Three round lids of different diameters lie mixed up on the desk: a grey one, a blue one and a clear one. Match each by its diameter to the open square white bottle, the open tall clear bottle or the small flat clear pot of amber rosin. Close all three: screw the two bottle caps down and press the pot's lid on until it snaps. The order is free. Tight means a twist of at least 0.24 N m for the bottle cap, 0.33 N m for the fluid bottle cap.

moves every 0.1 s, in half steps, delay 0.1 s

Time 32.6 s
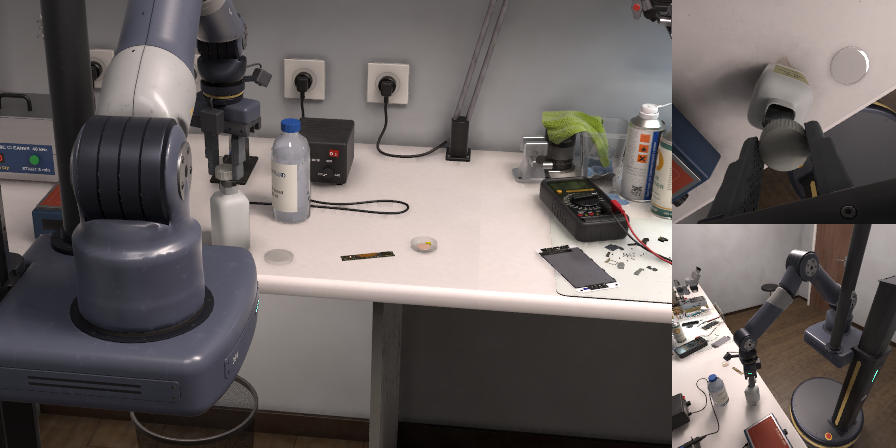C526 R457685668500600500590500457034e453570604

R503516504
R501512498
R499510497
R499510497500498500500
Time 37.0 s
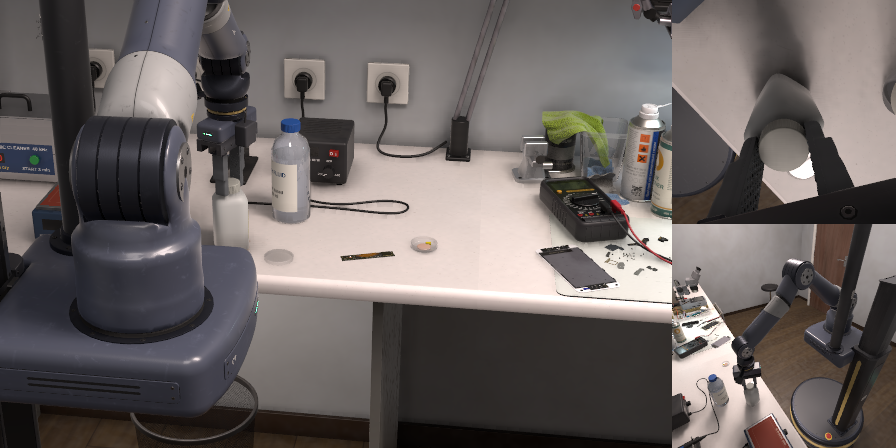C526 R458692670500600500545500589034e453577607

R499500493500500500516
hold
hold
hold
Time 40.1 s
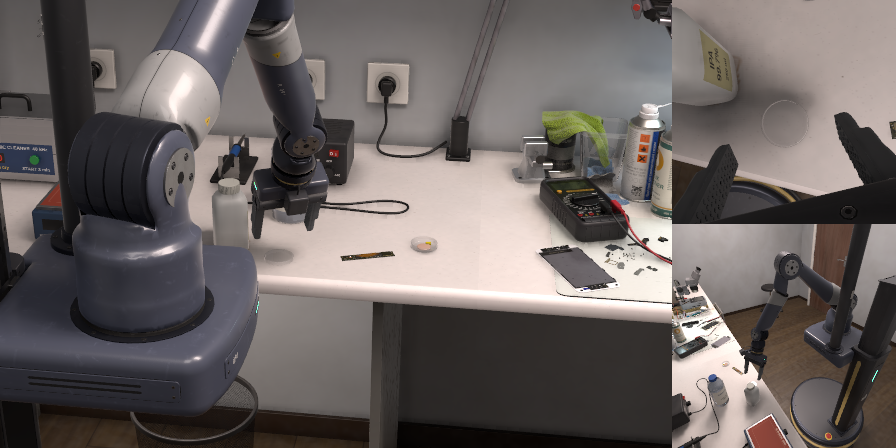C526 R480704657485591538593500536078e476573600

hold
hold
R498498499
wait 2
R499498497
hold
R499500497500500500494
R498512504
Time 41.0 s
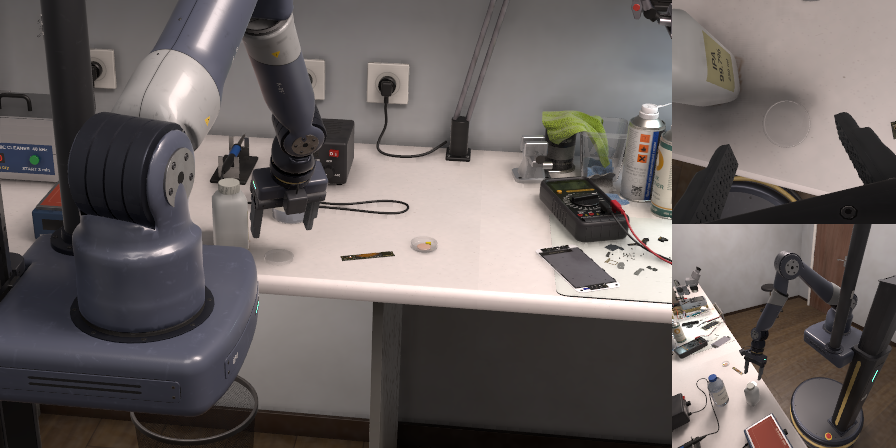C526 R479704657485591538593500536078e475573600

R495526509500500500486
R494536511
R494540512502500501497
R494540511
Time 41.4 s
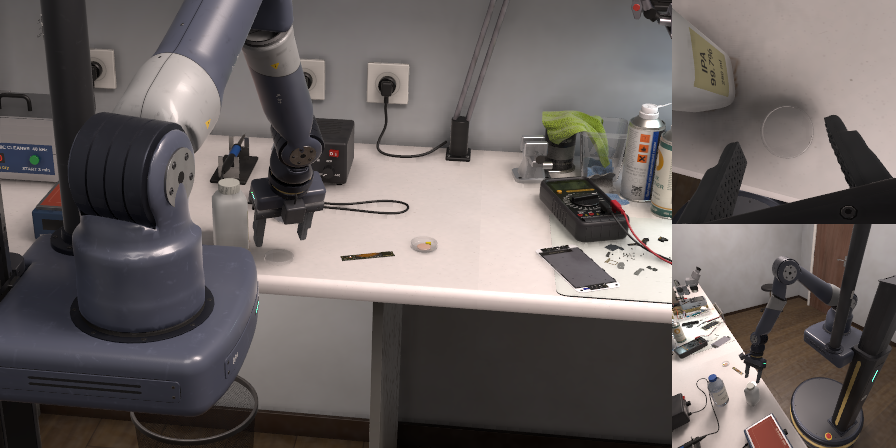C526 R478710659485591538593500536061e475578603

R495534509
R497524505
R498514504
R499506502
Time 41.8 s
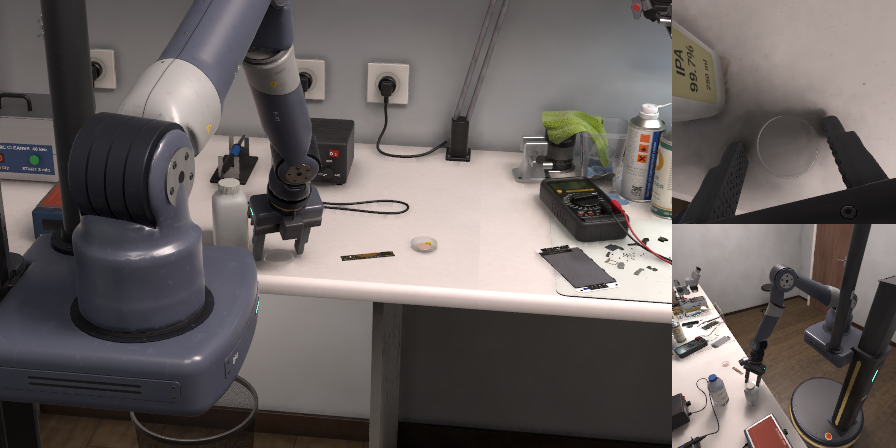C526 R477717661485591539593501536061e476585607

R498502499
hold
R499500497500500500460
R499500497500500500460
R499500497500500500460
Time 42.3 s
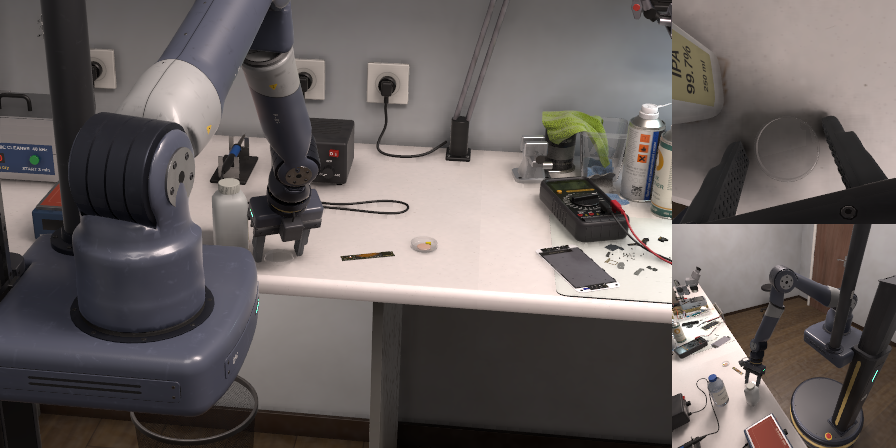C526 R477717661485591539593501536056e476586607

R499500497500500500490
R499500497500500500490
R499500497500500500490
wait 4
R505478498
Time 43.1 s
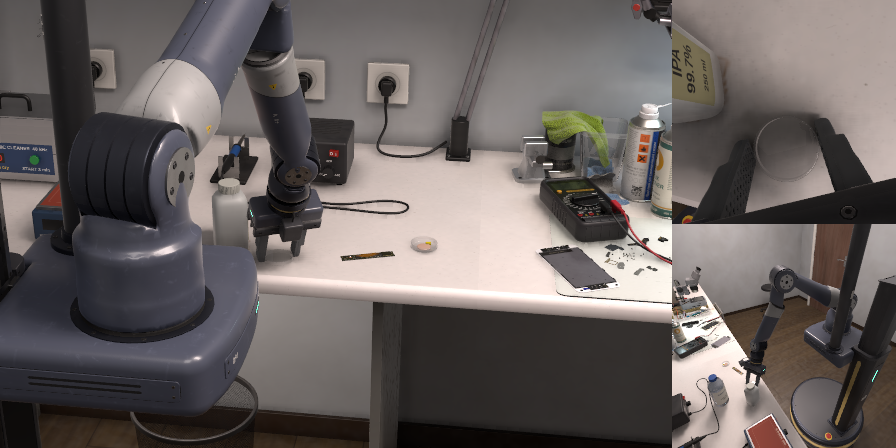C526 R477717661485591539593500536049e476586607

R514454498500504500500
R537436499500514500500
R561434500500522500500
R589442502500530500500
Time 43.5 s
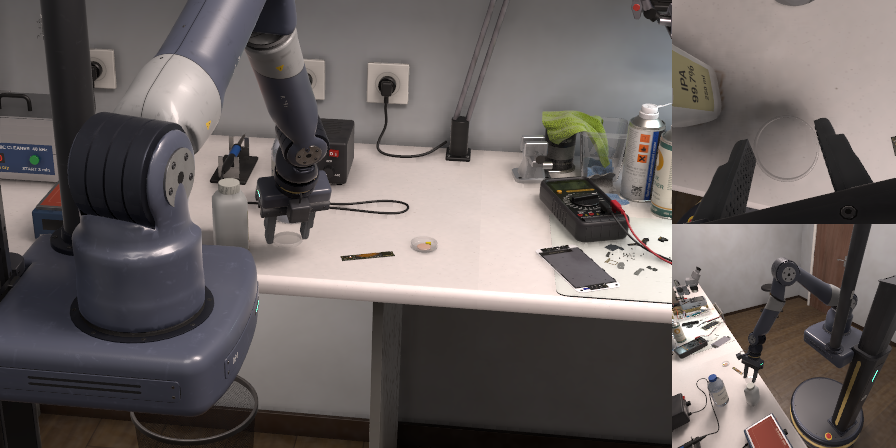C526 R483707661487591539596500529049e476579604

R608460500498536499500
R619476501500538500500
R621488502501538498500
R621500502501538498500
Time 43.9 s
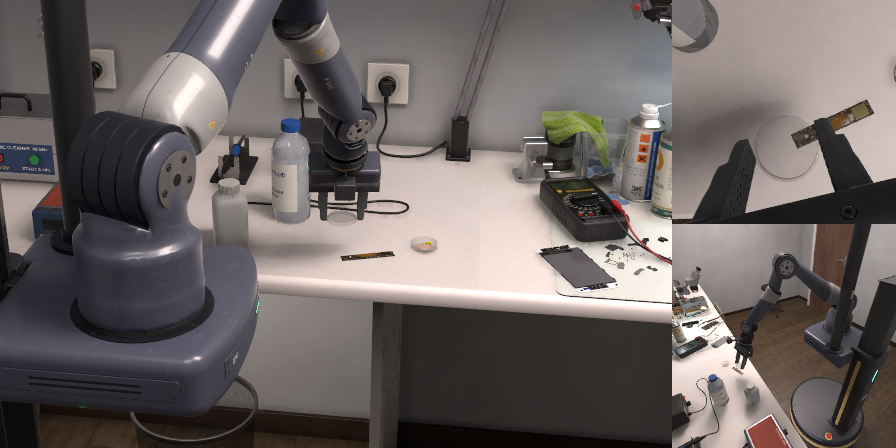C526 R507700662498591541600501503049e484575597

R616512502500536500500
R602522504500530500500
R583530505501524498500
R554530505501514498500
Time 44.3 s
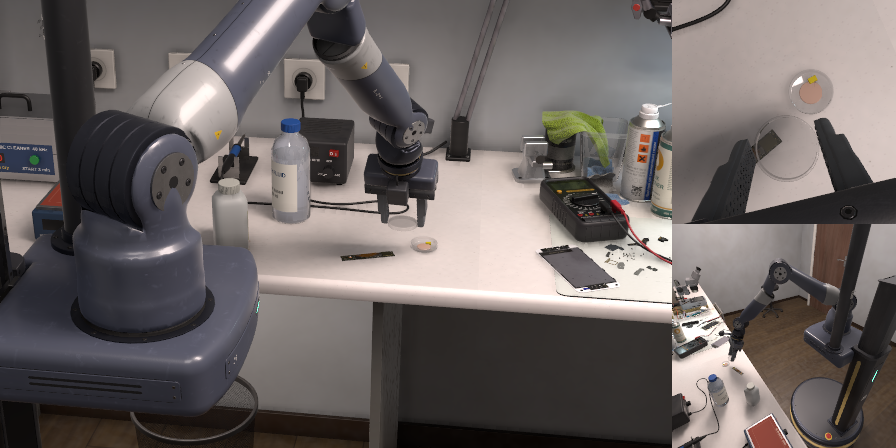C526 R531703664508591540598501478049e494583596

R528526503501506498500
R508514502
hold
hold
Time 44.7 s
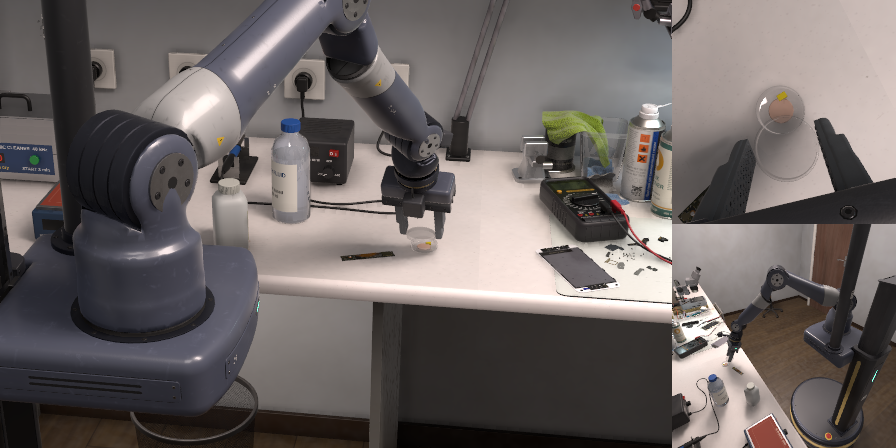C526 R537708665511591539596500474049e498590597

hold
R502504513
R506512528
R508516531
R508516529
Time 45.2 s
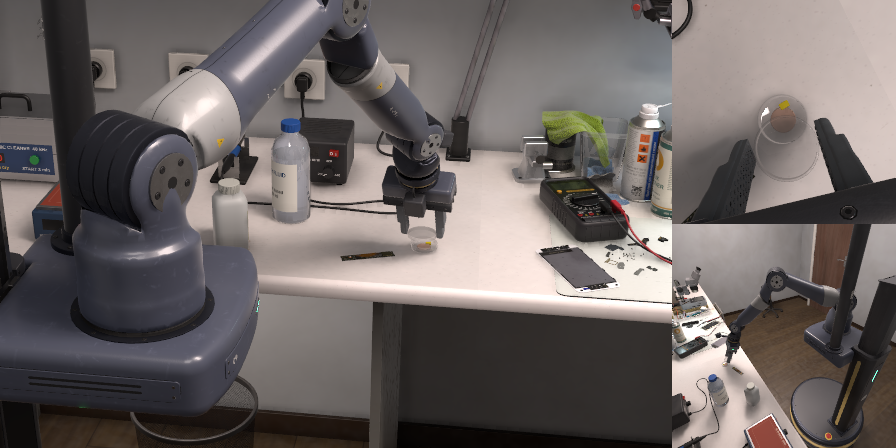C526 R538710669511591539596500474049e498595599

R504516518
R501514507
R500510500
R499512497
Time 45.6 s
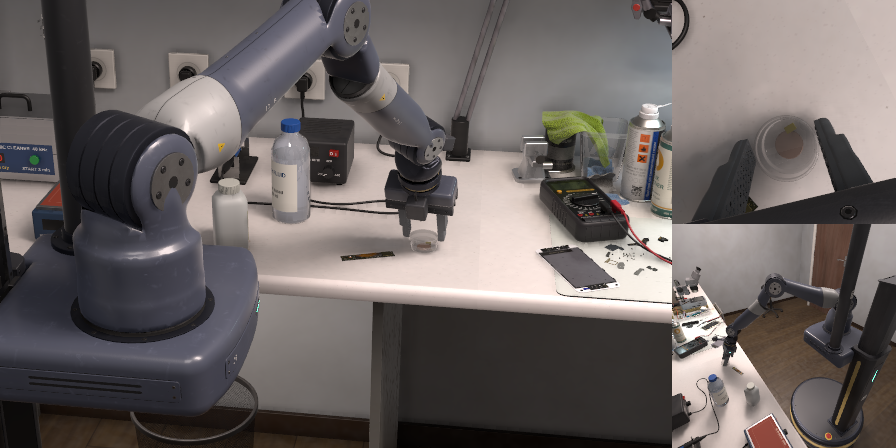C526 R539714673511591539597500474049e498600601

R499514497
R499516497
R499524497
R499532497
